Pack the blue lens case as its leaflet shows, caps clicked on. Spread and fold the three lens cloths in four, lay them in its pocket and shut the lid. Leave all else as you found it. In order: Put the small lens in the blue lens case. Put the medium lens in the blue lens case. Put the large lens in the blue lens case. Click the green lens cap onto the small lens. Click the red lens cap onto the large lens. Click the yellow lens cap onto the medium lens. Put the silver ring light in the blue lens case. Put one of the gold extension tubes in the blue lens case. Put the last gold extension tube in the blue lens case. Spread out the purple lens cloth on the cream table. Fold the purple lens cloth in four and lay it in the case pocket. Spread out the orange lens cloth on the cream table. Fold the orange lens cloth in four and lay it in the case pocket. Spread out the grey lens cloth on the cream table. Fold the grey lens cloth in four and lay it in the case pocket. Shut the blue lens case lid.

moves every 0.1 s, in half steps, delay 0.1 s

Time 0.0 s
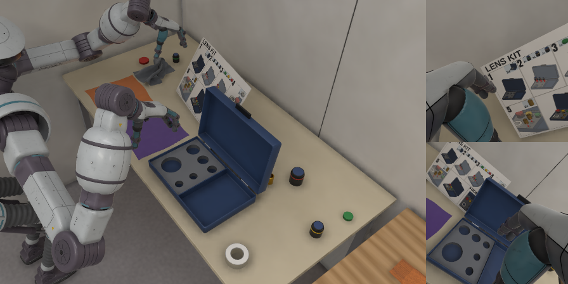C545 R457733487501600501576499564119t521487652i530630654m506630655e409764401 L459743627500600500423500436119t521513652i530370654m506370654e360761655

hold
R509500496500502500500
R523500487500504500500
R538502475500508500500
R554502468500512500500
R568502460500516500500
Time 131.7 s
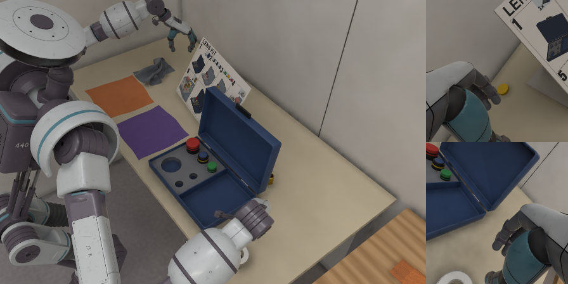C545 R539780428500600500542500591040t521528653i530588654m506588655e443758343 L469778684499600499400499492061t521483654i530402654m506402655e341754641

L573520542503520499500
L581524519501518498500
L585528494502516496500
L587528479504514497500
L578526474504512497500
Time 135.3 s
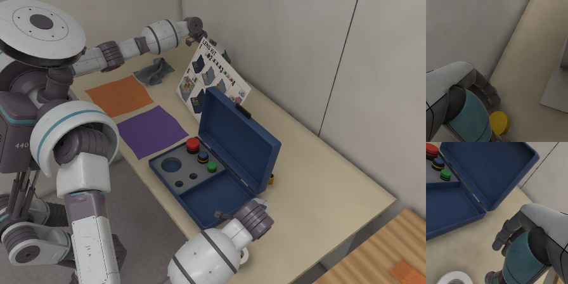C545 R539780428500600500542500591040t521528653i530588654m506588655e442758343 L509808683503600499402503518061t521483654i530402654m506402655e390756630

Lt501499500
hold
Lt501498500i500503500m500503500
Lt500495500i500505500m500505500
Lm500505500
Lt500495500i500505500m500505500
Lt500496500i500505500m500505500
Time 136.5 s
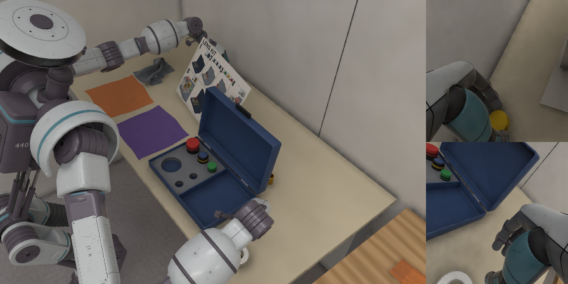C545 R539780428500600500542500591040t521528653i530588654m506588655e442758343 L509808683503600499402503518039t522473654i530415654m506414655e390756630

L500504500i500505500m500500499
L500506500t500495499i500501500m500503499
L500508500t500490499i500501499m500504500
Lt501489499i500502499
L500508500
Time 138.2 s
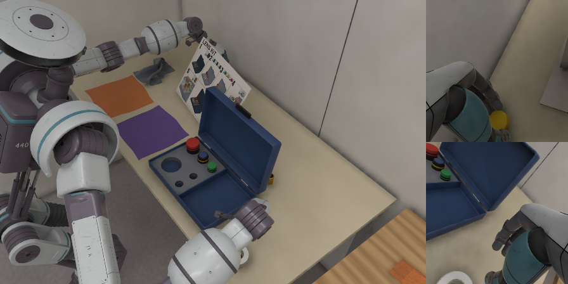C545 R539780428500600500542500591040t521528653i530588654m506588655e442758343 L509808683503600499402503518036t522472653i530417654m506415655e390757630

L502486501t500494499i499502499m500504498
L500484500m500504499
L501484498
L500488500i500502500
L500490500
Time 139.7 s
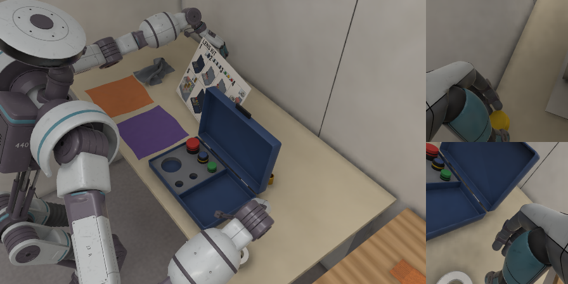C545 R539780428500600500542500591040t521528653i530588654m506588655e443758343 L508796684503600499402503518036t522472653i530416654m506415655e388753632

L434450521500492500500
L419462524498490499500
L413466525497488501500t499493499i500503499m500505498e412500523
L412470520497486501500t499492499i500504499e409498521
L415472510500486500500e406500517
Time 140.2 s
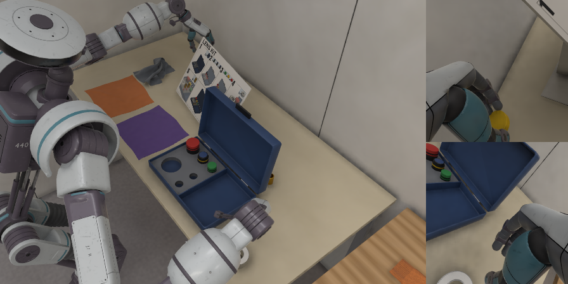C545 R539780428500600500542500591040t521528653i530588654m506588655e442758343 L488782690503600500400503508036t522472653i530416654m506415655e370753638

L419480485500486500500
L425484459497484501500
L430488441497484501500
L432490433497484501500
L432490429497482501500
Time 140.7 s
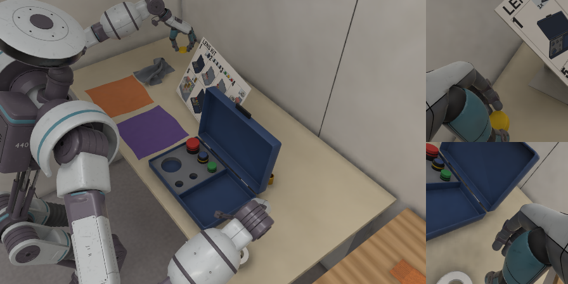C545 R539780428500600501542500591040t521528653i530588654m506588655e442758343 L467778682503600501400503493036t521472654i530417654m505415654e342755640

L435490428499482502500
L444492424499486502500
L456496419498490499500
L473498412498492499500e449490493
L488502405497496501500
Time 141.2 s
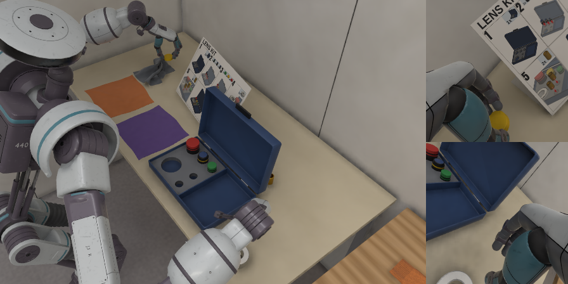C545 R539780428500600501542500591040t521528653i530588654m506588655e442758343 L452776661503600502402504479036t521472654i530417654m505415654e318754638

L495502401497498501500
L494502403
L492502402497498501500
L492502402
L493502400
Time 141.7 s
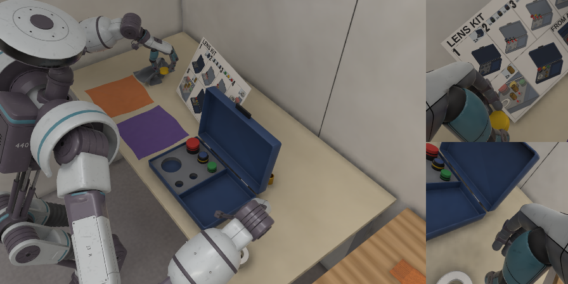C545 R539780428500600500542500591040t521528653i530588654m506588655e443758343 L450776635503600501403503477036t521472654i530417654m505415654e312754636

L495502401500498500500
L495502401
L495502401499498502500
L496502402
L503502403
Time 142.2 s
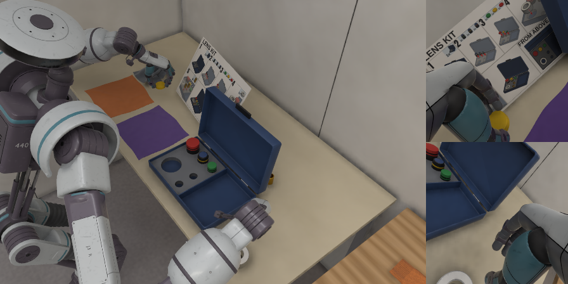C545 R539780428500600500542500591040t521528653i530588654m506588655e443758343 L448776611503600501403503475036t521472654i530417654m505415654e316759635

L515504406e562534495
L528504408499504502500
L534504409
L536506408500506500500
L538504409500506500500
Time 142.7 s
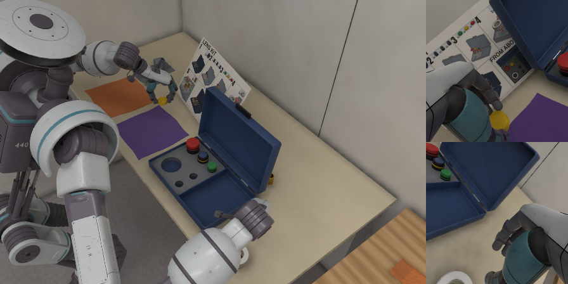C545 R539780428500600500542500591040t521528653i530588654m506588655e443757343 L453778583503600501403503476036t521472654i530417654m505415654e334770632

L538504409
L538504409500504500500
L538504409500506500500e600528468
L540504410500506500500e599524465
L544504412498506499500e597522460
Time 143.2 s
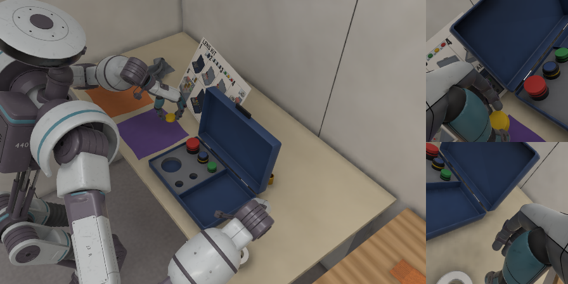C545 R539780428500600500542500591040t521528653i530588654m506588655e443757343 L463779561502600501402503481036t521472654i530417654m505415654e361780625

L550510418e591520454
L557512424500504500500
L564514428500506500500
L567516432500506500500t501493499i500502500
L567520436t501492499
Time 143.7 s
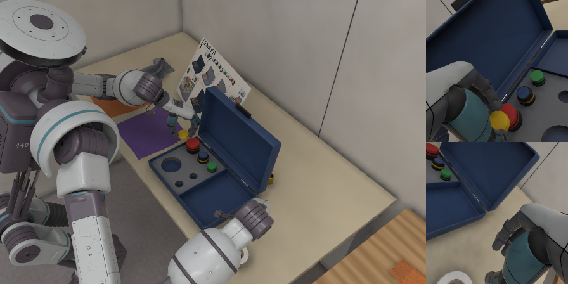C545 R539780428500600500542500591040t521528653i530588654m506588655e443758343 L479782537502600500401502486036t521472654i530417654m505415654e386785612

L566524442499504497500e555506457
L559530459e537504470
L547534476t499492498i500503499
L536532488
L525524496
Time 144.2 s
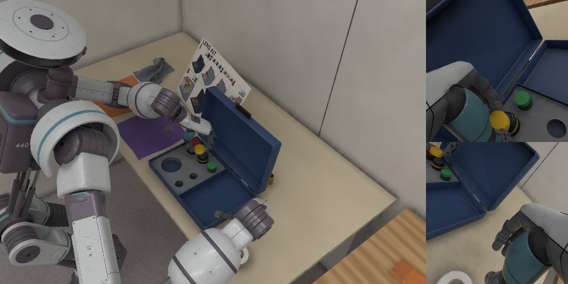C545 R539780428500600500542500591040t521528653i530588654m506588655e443758343 L494789525502600501401502488036t522472654i530417654m505415654e400787602

L513514498
Lt500493499i500502500
Lt500494499i500501500m500504499
hold
L499500502
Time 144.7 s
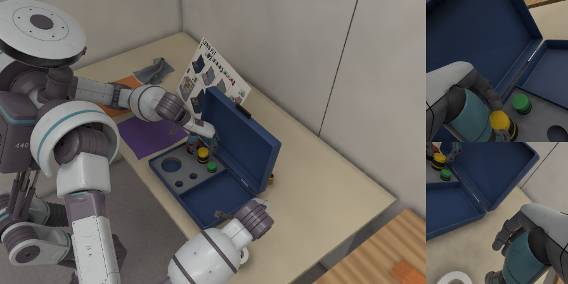C545 R539780428500600500542500591040t521528653i530588654m506588655e443758343 L497792525503600500401503488036t522472653i530416655m505415654e400788600

L499502502t499494499
L499504502
L499504502
L499504502
L500504500
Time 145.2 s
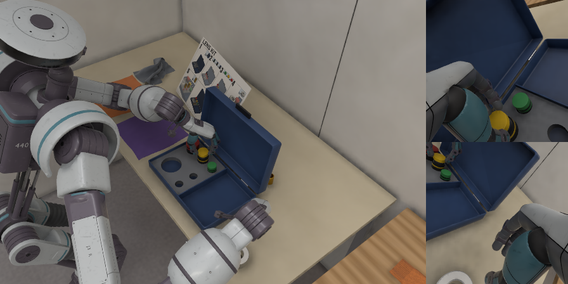C545 R539780428500600500542500591040t521528653i530588654m506588655e443758343 L497792525503600500401503488036t522472653i530416655m505415655e400788601

L500506500
L500506500
L500506500
L498504499
L498506499
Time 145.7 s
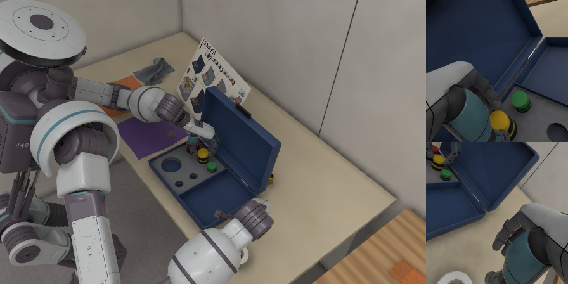C545 R539780428500600500542500591040t521528653i530588654m506588655e443758343 L497794525503600500401503488036t522472653i530416655m505415655e399789600

L500506500
L500506500
L500504500
L500506500
L499506502
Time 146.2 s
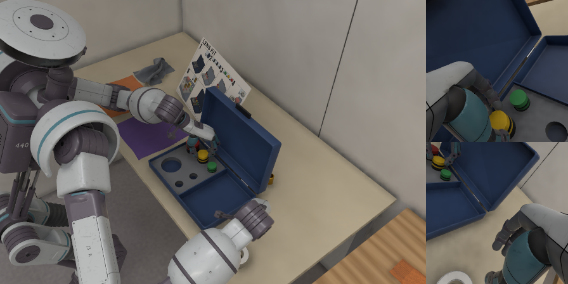C545 R539780428500600500542500591040t521528653i530588654m506588655e443758343 L496795525503600500401503488036t522472653i530416655m505415655e398790600

L499506502
L500506500
L500500500t500493499i500503499
Lt500492499
Lm501505498
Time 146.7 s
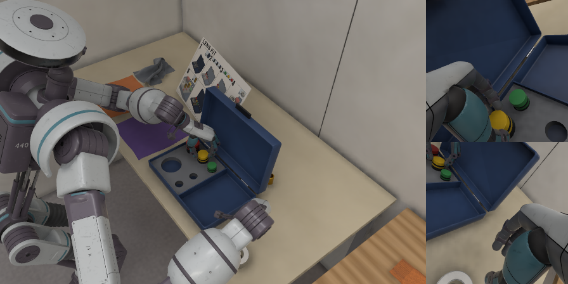C545 R539780428500600500542500591040t521528653i530588654m506588655e443758343 L496795525503600500401503488036t522472653i530416654m505415655e398790600

hold
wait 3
Lt500487497i499506499m500507498
L499504502t500481496i499510498m500509498
Lm500509497
L502506501t501480495i500511497m501510497
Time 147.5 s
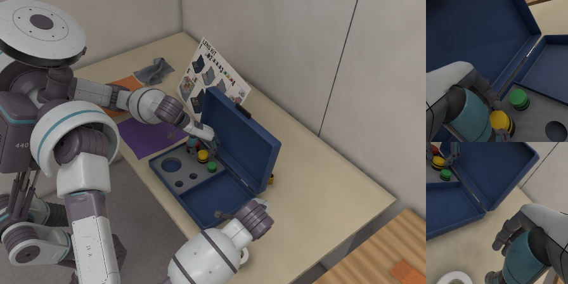C545 R539780428500600500542500591040t521528653i530588654m506588655e443758343 L496796525503600500401503488035t522471653i530417654m505415655e398790600

Lt501477494i500513496m501511496
L499508502t501474493i500514496m501511496
L499508502
L501510503m501512496
L501512503
hold
L501512503
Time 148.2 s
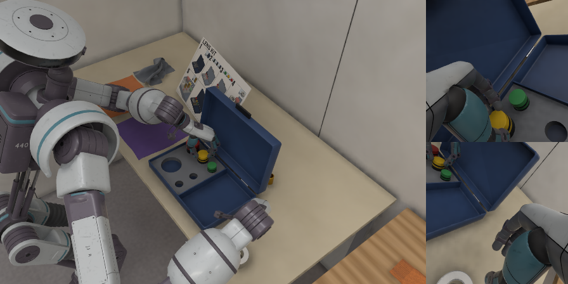C545 R539780428500600500542500591040t521528653i530588654m506588655e443758343 L496796525503600500401503488033t522471653i531418654m506415654e397790600

L501512503
L501514503
hold
L501516503
hold
L500518504
hold
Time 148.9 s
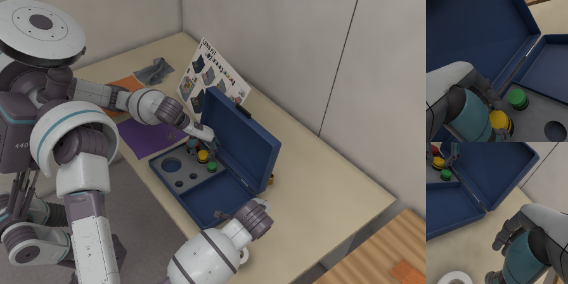C545 R539780428500600500542500591040t521528653i530588654m506588655e443758343 L496796525503600500401503488034t522471653i531418654m506415654e397790600

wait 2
L500514504t500479495i498510498m501510497
L500510504t499482496i498508498m501509497
L501508503t499484496i499507498
L500504504t499486497i499506498m500508497
L500502504t499487498i499505499m500508498
L501498503
